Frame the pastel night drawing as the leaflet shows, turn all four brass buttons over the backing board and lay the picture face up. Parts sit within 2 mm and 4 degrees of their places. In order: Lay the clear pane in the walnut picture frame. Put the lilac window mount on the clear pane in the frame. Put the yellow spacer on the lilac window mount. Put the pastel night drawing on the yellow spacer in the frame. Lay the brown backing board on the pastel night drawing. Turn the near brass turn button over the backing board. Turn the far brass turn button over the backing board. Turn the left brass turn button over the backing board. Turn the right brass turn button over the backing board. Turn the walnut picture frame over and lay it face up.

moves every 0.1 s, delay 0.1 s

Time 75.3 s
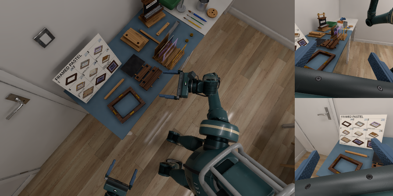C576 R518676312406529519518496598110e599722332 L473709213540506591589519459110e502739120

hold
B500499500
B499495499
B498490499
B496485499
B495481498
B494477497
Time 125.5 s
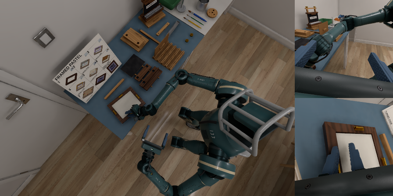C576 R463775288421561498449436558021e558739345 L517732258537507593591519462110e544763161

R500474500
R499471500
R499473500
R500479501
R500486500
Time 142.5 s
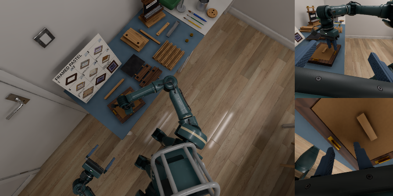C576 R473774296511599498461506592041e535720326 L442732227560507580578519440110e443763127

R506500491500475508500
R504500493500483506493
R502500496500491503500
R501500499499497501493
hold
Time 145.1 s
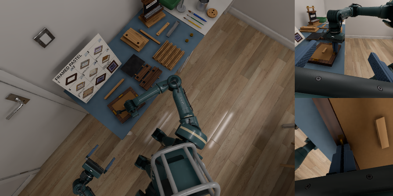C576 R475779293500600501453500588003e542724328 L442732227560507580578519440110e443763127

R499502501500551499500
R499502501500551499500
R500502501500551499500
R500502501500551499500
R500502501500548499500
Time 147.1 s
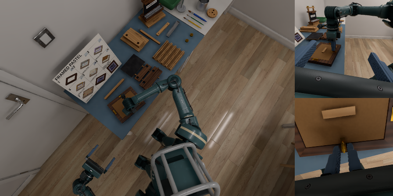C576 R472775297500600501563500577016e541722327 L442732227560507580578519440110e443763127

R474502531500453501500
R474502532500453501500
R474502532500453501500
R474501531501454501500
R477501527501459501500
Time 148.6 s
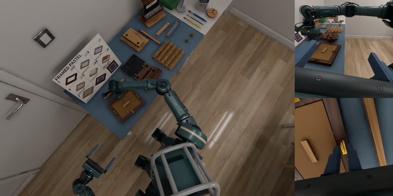C576 R449775323500600500435500576016e525722321 L442732227560507580578519440110e443763127

R500508499
R500505500
hold
hold
R500500500500499500484
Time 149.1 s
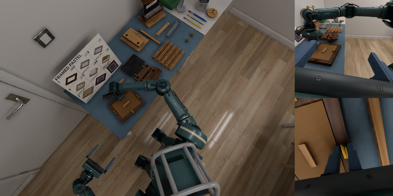C576 R449779323500600501434499575016e525724321 L442732227560507580578519440110e443763127

hold
R500500500500500500500
hold
R500500500500502500500
R500501500500508500500
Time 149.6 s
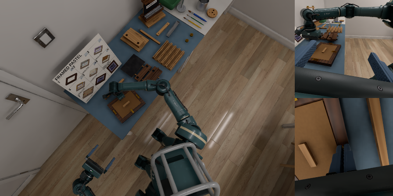C576 R449779323500600501434499575003e525724321 L442732227560507580578519440110e443763127

R500502500500518500500
R500502500500532500500
R500502500500543500500
R500502500500549500500
R499502500500551501500
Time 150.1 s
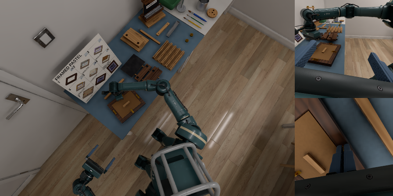C576 R449779323500600501469499595003e525724321 L442732227560507580578519440110e443763127

R499502500500550501500
R499502501500551501500e499499500
R499502501500551501500
R500502501500548501500
R500502501500531500500
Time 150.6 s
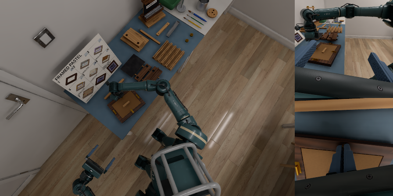C576 R449779322500600501556499583003e525724320 L442732227560507580578519440110e444762126

R500502501
hold
hold
R500502501500501500513
hold
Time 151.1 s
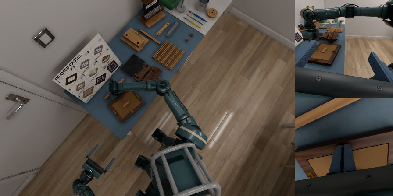C576 R449779322500600501575500566003e525724321 L442732227560507580578519440110e444762126

hold
hold
R500495500
R500486500
R499483496500490500500
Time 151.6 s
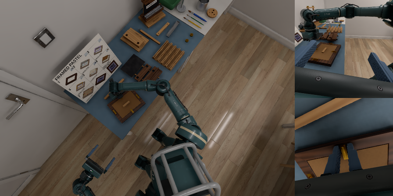C576 R449779323500600501576499565016e525724321 L442732227560507580578519440110e443762126

R497488490500473500500
R496496485500458500500
R496499483500450500500
R496500482500446500500
R496500481500445500500
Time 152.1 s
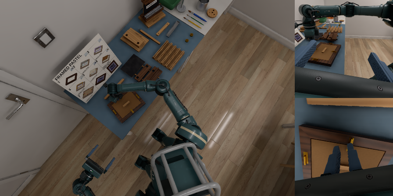C576 R448774317500600501533499594016e524722320 L442732227560507580578519440110e444762126

R496500481500445500500
R496500481500445500500
R496501481500446501500
R496501481500446501500
R495501481500445500500
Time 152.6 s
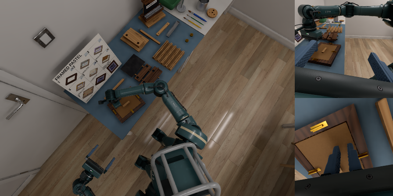C576 R446774307500600501439499579016e521722318 L442732227560507580578519440110e444762126

R495500481500445500500
R496500481499445500500
R496500481499445500500
R496500482500448500500
R496500484500453501500
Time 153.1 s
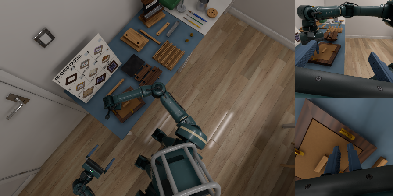C576 R444774297500600500400500492016e517722315 L442732227560507580578519440110e444762126

R497500487500462501500
R498500491500472500500
R499501494500483500500
hold
hold
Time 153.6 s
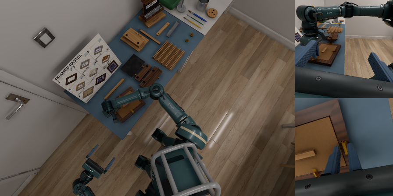C576 R442774291500600500423500436016e514722314 L442732227560507580578519440110e444762126

R500500500500500500500
hold
R500502501
R499507501500499499500
R499510501501498499500
R500510500
R500508500
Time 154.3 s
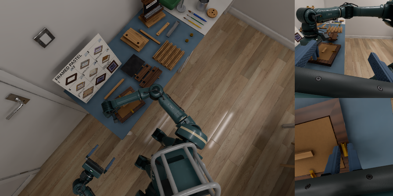C576 R442777291501600501425501434016e514723313 L442732227560507580578519440110e444762126

hold
R500501500
hold
R500499501500500500484
hold
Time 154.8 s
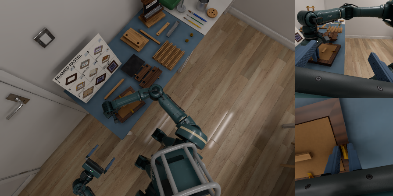C576 R442779291501600501425501434016e514724313 L442732227560507580578519440110e444762126

R500500500
hold
R500501500500504500500
R500502500500512500500
R500502500500525500500
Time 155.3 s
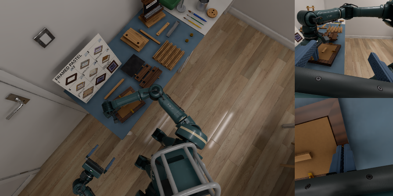C576 R442779292501600501422501437003e514724313 L442732227560507580578519440110e444762126

R500502500500538500500
R500502500500547500500
R500502500500551500500
R500502499500551500500
R500502499500551500500
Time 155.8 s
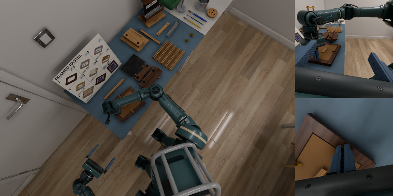C576 R442779292500600501401500513003e514725313 L442732227560507580578519440110e444762126

R500502499500552499500
R499502500500551499500e499499499
R499502500501541500500
R500502500501522500500
R500502500
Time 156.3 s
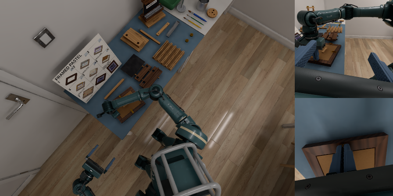C576 R442779292500600501433499574003e514724313 L442732227560507580578519440110e444762126

hold
hold
R500502500500500500513
hold
hold
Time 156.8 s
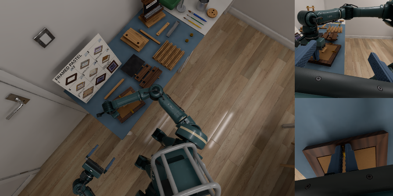C576 R442779292500600501434499576012e514725313 L442732227560507580578519440110e444762126

hold
R500496500
R500489500
R506485505500494500500
R516487514500482500500
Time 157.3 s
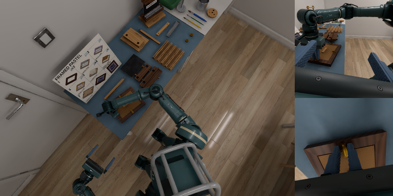C576 R442776292500600501434499575016e514724313 L442732227560507580578519440110e444762126

R527493523500469500500
R535498530500460500500
R540500533500455500500
R541501534499454500500
R540501533499454500500
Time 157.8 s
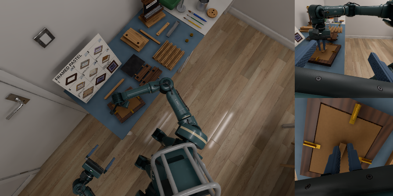C576 R459774306500600501402500521016e529722323 L442732227560507580578519440110e444762126

R539501534500454500500
R537501531500457500500
R533501528500462500500
R526500522500469500500
R518500515500478500500
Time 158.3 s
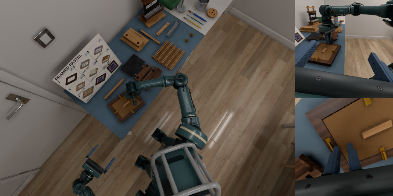C576 R477775322499600500414500449016e551722330 L442732227560507580578519440110e444762126

R511500509500487500500
R505500504500494499500
hold
hold
hold
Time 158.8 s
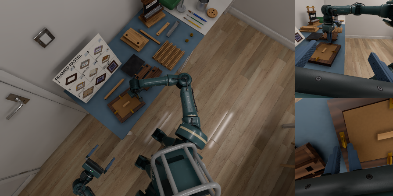C576 R481774325500600500424500435016e557722330 L442732227560507580578519440110e444762126

R499505499501500500500e500506500 Le498504501
R499510498
R500512498501500500500
R500509499
R500506500
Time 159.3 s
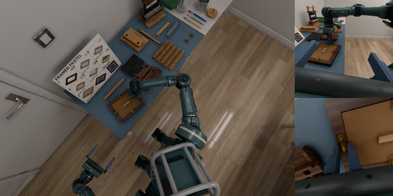C576 R481778324500600501424501435016e556724330 L442732227560507580578519440110e443763127

R500503500
hold
R500500500500500500484
hold
hold
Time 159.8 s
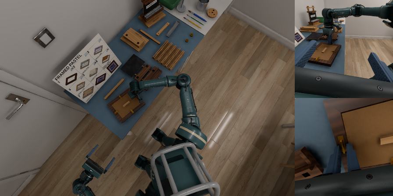C576 R481779324500600501424501435008e556725330 L442732227560507580578519440110e443763127

hold
R500500500500501500500
R500501500500508500500
R500501500500518500500
R500502500500532500500
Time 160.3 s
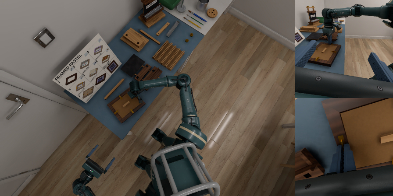C576 R481779324500600501419501441003e556725330 L442732227560507580578519440110e443763127

R500502500500543500500
R500502500500549500500
R500502500500551500500
R500502500500551500500
R500502500500551501500e500500500
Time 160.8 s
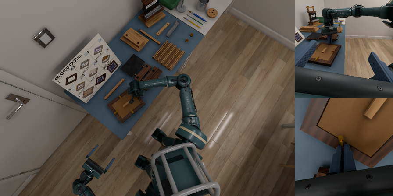C576 R481779324500600501401500515003e556726330 L442732227560507580578519440110e443763127

R500502500500551501500
R500502500500547500500
R500502500500531500500
hold
R499502500500503500500
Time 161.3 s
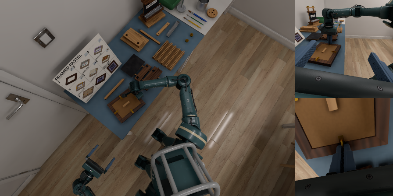C576 R481779324500600501435499576003e557726330 L442732227560507580578519440110e443763127

hold
hold
R499502500500501500513 L499500507497499501500
R499500500 L499500514494499502500
R500493500 L499500523490498504500
R499486499500500501514 L499499530487497505460
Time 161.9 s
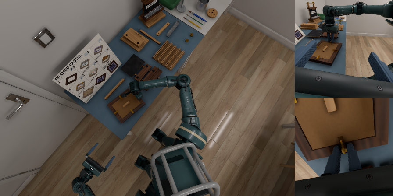C576 R481779324500600501436499577016e556726330 L441732231559512580578517440110e441761129

R495486496497500505500 L499499536484495506460
R490491492493500508500 L498499539483495506460
R486496489490500511500 L498499540483495507460
R483498486489500512500 L498499540482494507460
R483499485488500513500 L498499540482494507463
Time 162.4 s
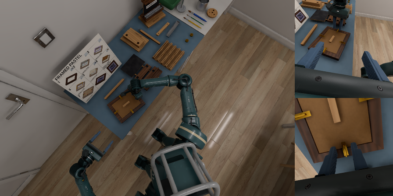C576 R477774320488599491436499577030e558726330 L441732250551541576581508442077e429750145

R483499485488499514500 L497499540483494507500
R483499486489499514500 L497499540483493508500
R482499485489500514500 L497498539483493508500
R483498486488500514500e507507499 L498498535485494507500
R484498487488500513500e505507499 L498498530487495506500
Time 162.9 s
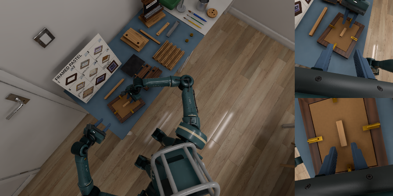C576 R467774312465589471435499576030e562730330 L439731271536569563586501449044e424732170

R485498488490500512500e505507499 L498499522490496505500
R488499489492500510500 L498499514494497503500
R491498492494500507500 L499499507497498501500
R494498495495500505500 L500500502499499501500
hold
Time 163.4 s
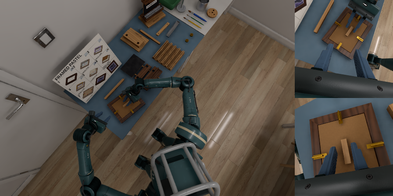C576 R461773307450576458435500576030e564733330 L439730280529579554589500454044e427722184

R499501499 L500500500
hold
hold
R499506499501500501500
R498512499502500501500
R499515499
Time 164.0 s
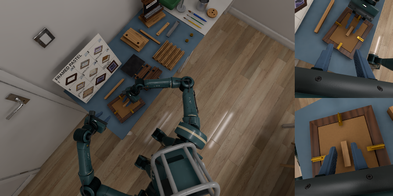C576 R460775306449574457435499576030e564734329 L439730280528579554589500454044e427722184

R499513499
R500507500
R500502500
hold
R500500500500500500470
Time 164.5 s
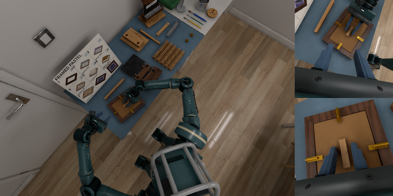C576 R460779306449575458435498576030e564736329 L439730280528579554589500454044e427722184

hold
hold
hold
hold
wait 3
R500492500
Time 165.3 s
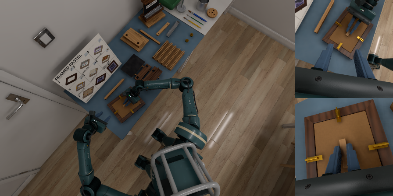C576 R460779306449575458435498576013e564736329 L439730280528579554589500454044e427722184

R501483500500500502500
R501480499504498506500
R502481498509497510500
R504482497512496512500
R504481497514495513500
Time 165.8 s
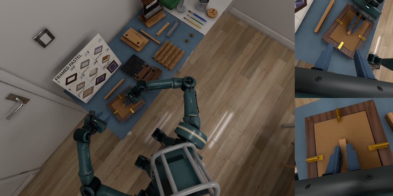C576 R461771306442573464433482572013e569733329 L439730280528579554589500454044e427722184

R504482496514495514500
R504484496513495514500
R504486496512495514500 L502500501
R504486497513495515500 L505500503
R504487497513495515500 L507500505
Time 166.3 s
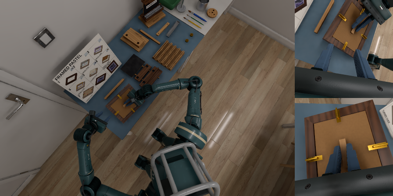C576 R462764304428565474435453560013e576731329 L439730280528579554589500454044e427722184

R505487497513496515500 L509499507
R504488497512496515500 L510499508
R504489498512495515500 L512499509
R504491499512495515500 L515499511
R504492499511496516500 L516499512
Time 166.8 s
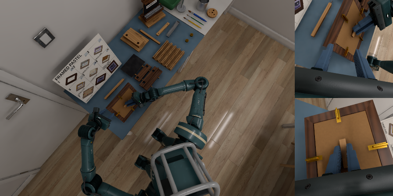C576 R464759303415549480448425541013e585730327 L444730284528579554589500454044e429721188

R504493498511495516500 L518499513
R504493498511495516500 L518499513
R503494499511496516500 L518499512
R503496499510496517500 L516499511
R502497500510495518500 L514499510
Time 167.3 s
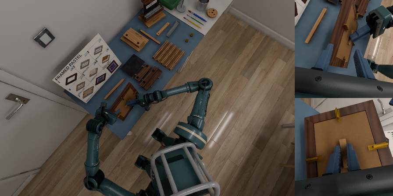C576 R466756302406526481470407520013e591729325 L454730291528579554589500454044e432720194

R502498500510495517500e503510497 L512500509
R502498500509496515500 L510500507
R502499500507497514500 L508500506
R501498501506498511500 L506499505
R501499500504498507500 L505499503
